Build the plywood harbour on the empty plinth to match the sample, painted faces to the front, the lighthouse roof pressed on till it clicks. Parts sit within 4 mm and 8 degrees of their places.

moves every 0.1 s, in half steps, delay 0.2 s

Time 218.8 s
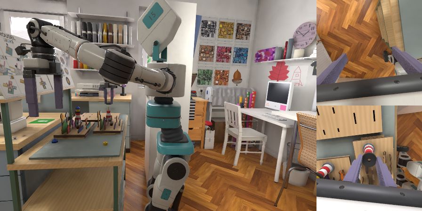C510 R402557594500600500599500487038e467503631 L403533399500600500501500600128e469493375

hold
hold
R498512498
R498522498
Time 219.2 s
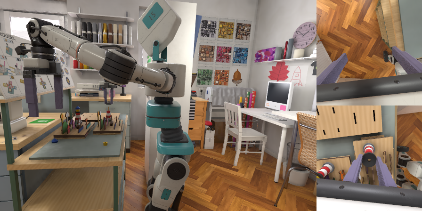C510 R402557594500600500599500487038e467503630 L404533399500600500500500600128e469493375

R498518498
hold
hold
hold
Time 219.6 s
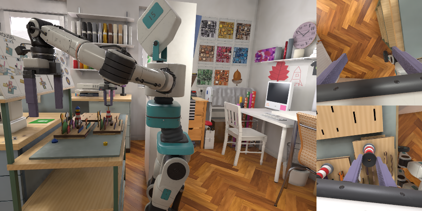C510 R402560594500600500599500487038e467504630 L404533399500600500500500600128e469493375

R500506500
R500512500
R500514500
R500512500
R500508500
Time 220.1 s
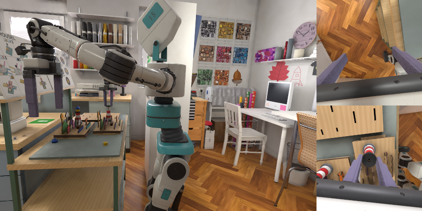C510 R402562594500600500599500487038e467504630 L404533399500600500500500600128e469493375

hold
hold
hold
R500518500
R500534500
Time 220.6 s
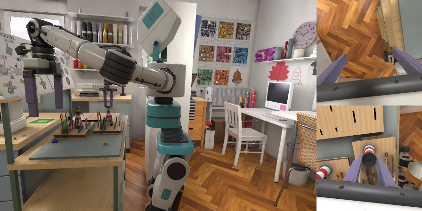C510 R402563594500600500599500487038e467505630 L404533399500600500500500600128e469493375

R500534500
R500524500500498500513
R500512500
hold
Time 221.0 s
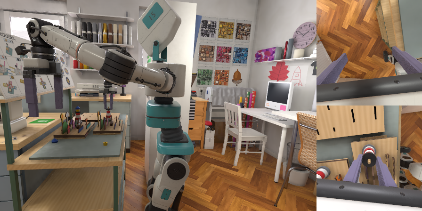C510 R402569594500600501599500487038e467507630 L404533399500600500500500600128e469493375

hold
R500500500
hold
R500498500
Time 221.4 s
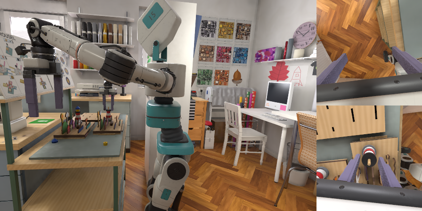C510 R402570594500600500599500488051e467507631 L404533399500600500500500600128e469493375

R500488500
R500472498
R501450490
R505440477500500500486
R514464443
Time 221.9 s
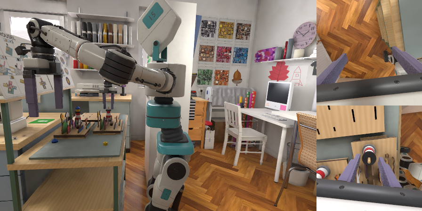C510 R402564593500600500599500488051e467505630 L404533399500600500500500600128e469493375

R520496412
R524516398
R525522396e458500470
R525524396
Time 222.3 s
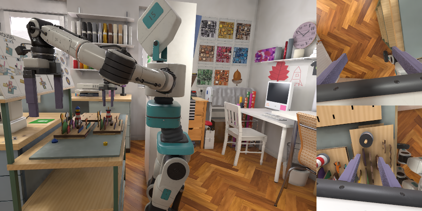C510 R406561576500600501599500488037e460505626 L404533399500600500500500600128e469493375

R523524396
R525526394
R525524394
R525524396
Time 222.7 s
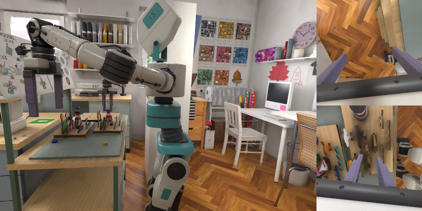C510 R411567553500600501599500488037e450506617 L404533399500600500500500600128e469493375

R525526396
R525530396
R522532398
R522536400
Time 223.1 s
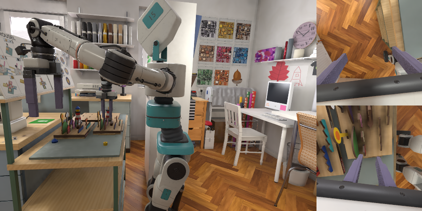C510 R417572530500600501599500488037e438510601 L404533399500600500500500600128e469493375

R524540400
R524540400
R524540402
R522540402
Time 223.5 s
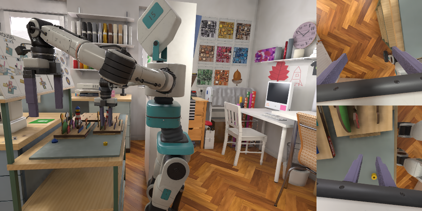C510 R422581508500600501599500488037e431515582 L404533399500600500500500600128e469493375

R521540410
R515538433
R509532461
R502518484
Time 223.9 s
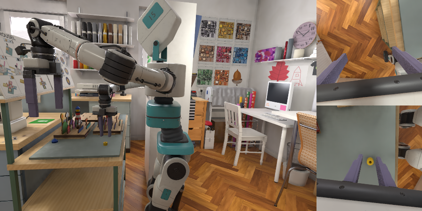C510 R426590489500600501599500488037e430520563 L404533398500600500500500600128e469493375

hold
hold
hold
R500512502
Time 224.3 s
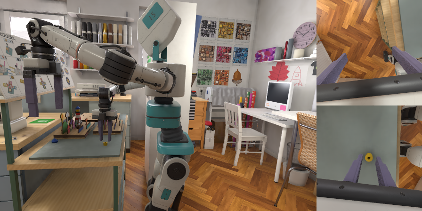C510 R427592487500600501599500488037e430521562 L404533399500600500500500600128e469493375

R500524502
R498526500
R498522500
R500512500
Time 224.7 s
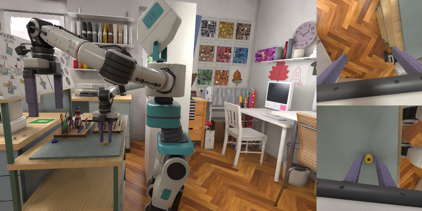C510 R426596487500600500599500488037e431523562 L404533399500600500500500600128e469493375

R500504500
hold
R500500500500500500463
hold
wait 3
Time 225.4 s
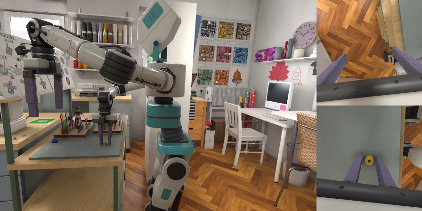C510 R426598487500600500599500488037e431524562 L404533399500600500500500600128e469493375

hold
hold
hold
R500492500
R500480500
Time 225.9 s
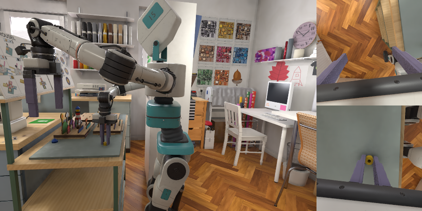C510 R426598487500600500599500488021e431524562 L404533399500600500500500600128e469493375

R496470514
R491468537
R485466563
R482464584
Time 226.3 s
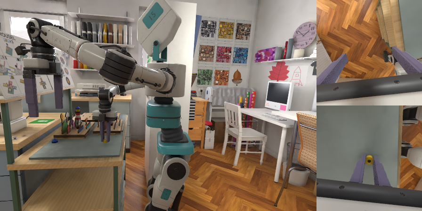C510 R425592491500600500599500488021e430521566 L404533398500600500500500600128e469493375

R479462592
R479460594
R479462596
R477462596
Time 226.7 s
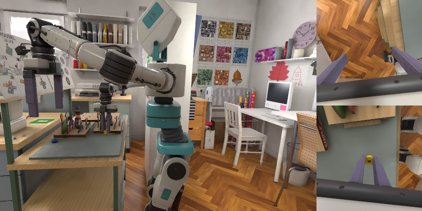C510 R421584510500600500599500488021e432516585 L404533399500600500500500600128e469493375

R479464596
R479464596
R479468596
R477470596e545474569
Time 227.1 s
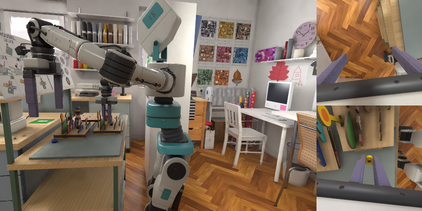C510 R416575532500600500599500488021e440511603 L404533399500600500500500600128e469493375

R476472598
R476472600
R478472600
R478472598
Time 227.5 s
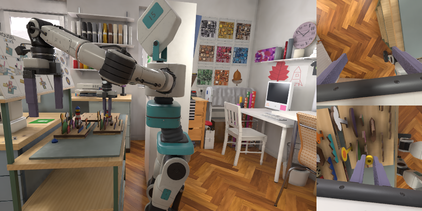C510 R411569553500600500599500488021e450507617 L404533399500600500500500600128e469493375

R476472598
R476472598
R476472598
R479474596
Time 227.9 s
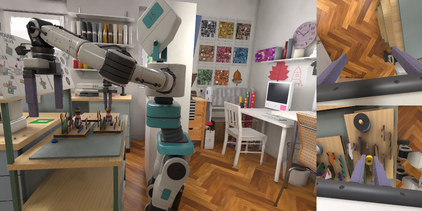C510 R406563575500600500599500488021e460504626 L404533399500600500500500600128e469493375

R483484580
R486498557
R492506531
R496504512
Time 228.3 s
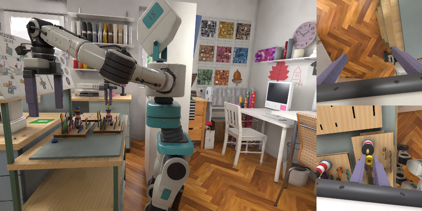C510 R402559592500600500599500488021e466504630 L404533399500600500500500600128e469493375

hold
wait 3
R500500498
hold
hold
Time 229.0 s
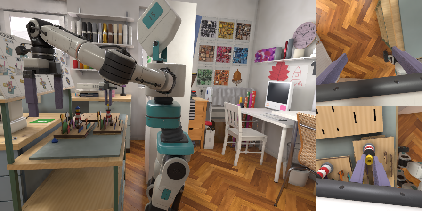C510 R402560594500600500599500488021e466504630 L404533399500600500500500600128e469493375

hold
R498508500
R498514500
R500516500
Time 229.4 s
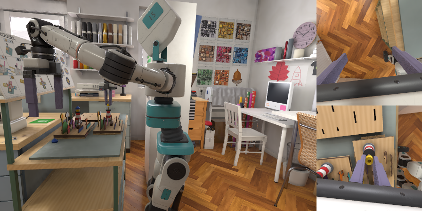C510 R402560593500600500599500488021e466504630 L404533399500600500500500600128e469493375

R502512500
R500508500
hold
hold
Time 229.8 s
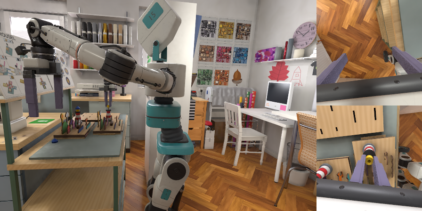C510 R402563594500600500599500488020e467505630 L404533399500600500500500600128e469493375

hold
R500510500
R500522500
R500524500
R500518500500500500511
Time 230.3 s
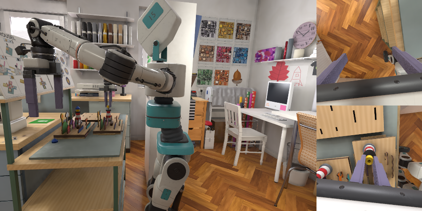C510 R402565593500600500599500488020e467506630 L404533399500600500500500600128e469493375

R500510500
hold
hold
hold
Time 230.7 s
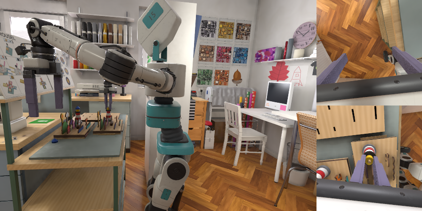C510 R402568593500600500599500488020e467506630 L404533399500600500500500600128e469493375

hold
R500498500
R500490500
R500480500
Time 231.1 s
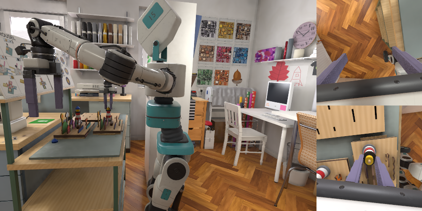C510 R402568594500600500599500488031e467506630 L404533399500600500500500600128e469493375

R500478500
R498478498500500500514e498488500
R493476489500490500500e492488497
R489474478500480502500e484486488
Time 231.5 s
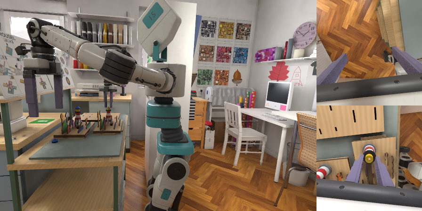C510 R402563593500600500599500488031e466505630 L404533399500600500500500600128e469493375

R484484470500472502500e474496484
R479494463502466502500e471498480
R477502460502462502500
R477504460500462502500
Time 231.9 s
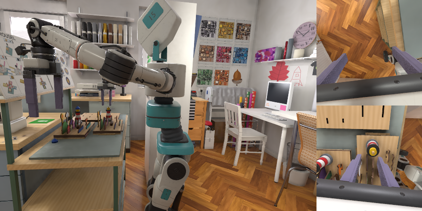C510 R398560587499600501600501508045e462503627 L404533399500600500500500600128e469493375

R478506458500462502500
R478506458502462502500
R477506460502464502500
R477506460502464502500
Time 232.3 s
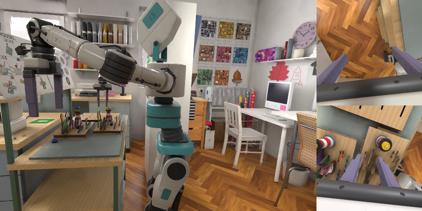C510 R393561578497600501593502537045e455503622 L404533399500600500500500600128e469493375

R479506461502462502500
R479504461502462502500
R477504460502464502500
R478506458502464502500
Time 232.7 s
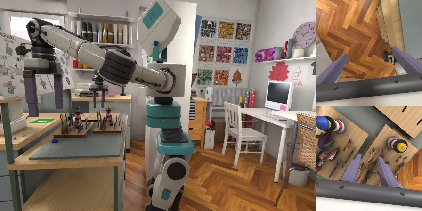C510 R388562569496600501579503562045e449504616 L404533399500600500500500600128e469493375

R477508460502462502500
R477510460504462503500
R477514460504464503500
R477518460502464502500
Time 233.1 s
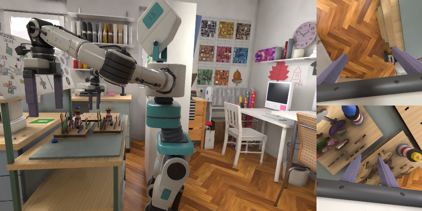C510 R383564561494600502558502582045e443504609 L404533399500600500500500600128e469493375

R479518461502464502500
R481516463504464503500
R484514470502472500500
R489510480502482500500
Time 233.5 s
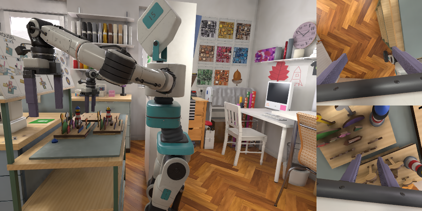C510 R379567552493600502533501594045e438506602 L404533399500600500500500600128e469493375

R495506491
R498502498500498502500
hold
hold
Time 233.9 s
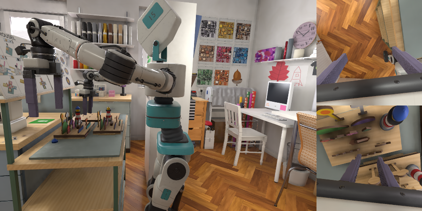C510 R377569549492600502525500597045e437506599 L404533399500600500500500600128e469493375

B500500504
B500500516
B500500532
R501498496 L503500496 B500500547
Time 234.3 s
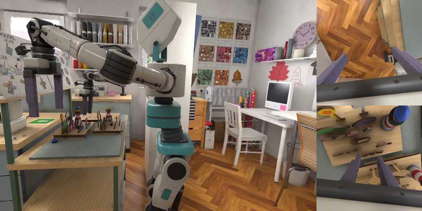C510 R376569547492600502523500597045e435506598 L406533397500600500498500600128e472493374

B500500558
L502500498 B500500565
R498500498 B500500568
B500500565
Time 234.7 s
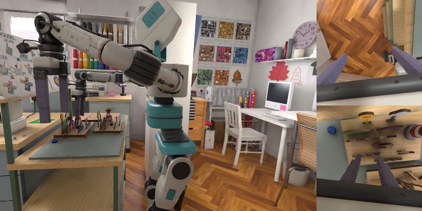C510 R371569522492600500506500600045e420506582 L426533379500600500482500598128e494493368

R500500500 B500500558
B500500546
B500500532
R499500504 L498500502 B500500516
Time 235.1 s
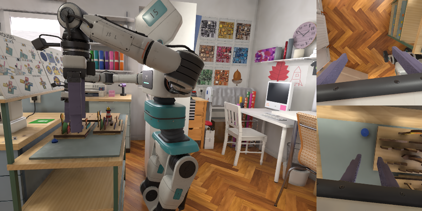C510 R370569495492600499488500599045e408506563 L449533364500600500464500593128e519493366

L496500501
hold
hold
R500500500
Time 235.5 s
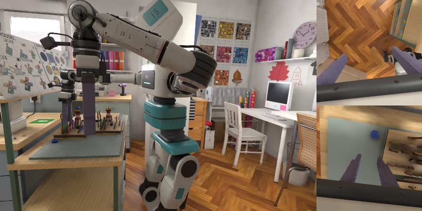C510 R370569491492600499486500599045e406506561 L453533363500600500462500592128e522493366

hold
hold
R486512500
R470528500
R454546498
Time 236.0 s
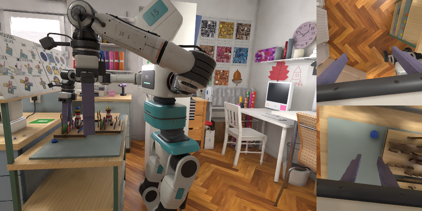C510 R370569491492600498486500599045e406506560 L453533363500600500462500592128e522493366

R440558498
R434564499
R437562499
R458552498500502502500
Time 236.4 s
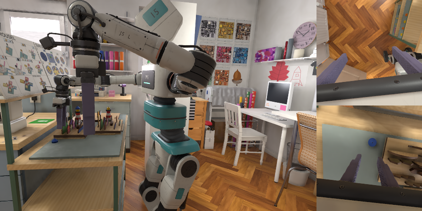C510 R359580491493600499486500599045e406511553 L453533363500600500462500592128e522493366

R476538499
R488518500
hold
R500500500
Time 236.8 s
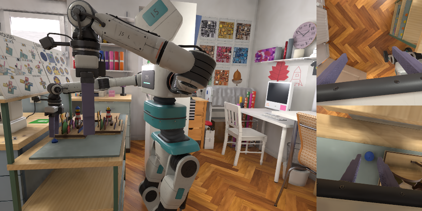C510 R351590491493600499487500599045e407515546 L453533363500600500462500592128e522493366

hold
R500504500
R500518498
R500532498
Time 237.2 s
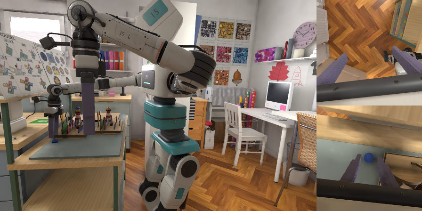C510 R351590491492600499487500599045e407515547 L453533363500600500462500592128e522493366

R500538500
R498532500
R500520498
hold
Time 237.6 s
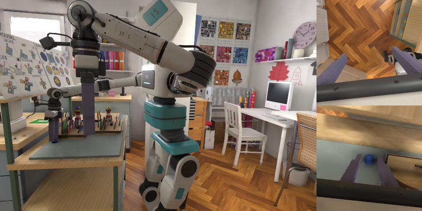C510 R350597491492600499486500599045e408519545 L453533363500600500462500592128e522493366

hold
R500500502500500500460
R498500502500500500460
R500500500500500500460
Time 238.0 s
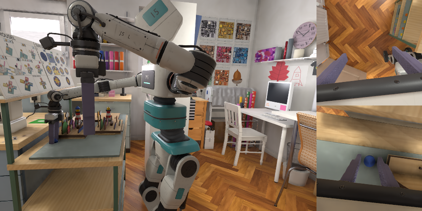C510 R351598491492600499486500599045e408519545 L453533363500600500462500592128e522493366

hold
R500498500500500500466
hold
hold
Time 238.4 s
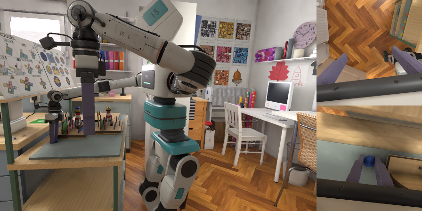C510 R350598491492600499486500599031e408519545 L453533363500600500462500592128e522493366

R500486500
R502472500
R518462502500510500500
R536456505500522498500
R542448514500530498500
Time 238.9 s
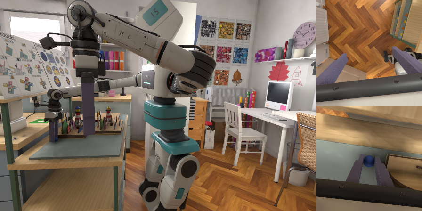C510 R351594491492600499488500599031e407517548 L453533362500600500462500592128e522493366

R545444522498536498500
R539444538499538496500
R529448551501538496500
R522458558501540496500
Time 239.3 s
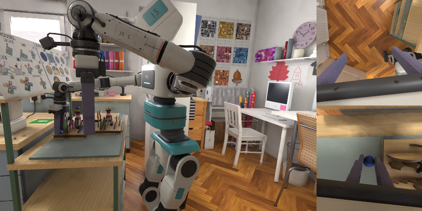C510 R360583495492600500511501599031e406511560 L453533362500600500462500592128e522493366

R518466559501540496500
R518474559500538498500
R518476559500538498500
R518476561500538498500
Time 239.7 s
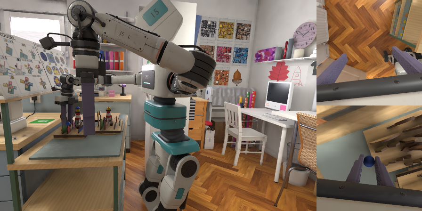C510 R365574507494600502540501592031e408508572 L453533363500600500462500592128e522493366

R518476559502538498500
R518478559502538498500
R518478559502538498500
R518476559500538498500
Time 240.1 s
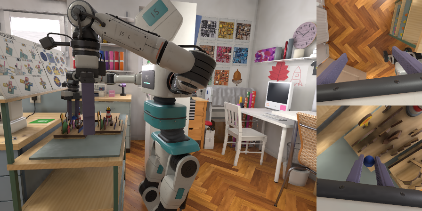C510 R369568520495600504565500576031e412506583 L453533363500600500462500592128e522493366

R518476559500538500500
R516476559502538500500
R516476559502538500500
R518478557502536500500
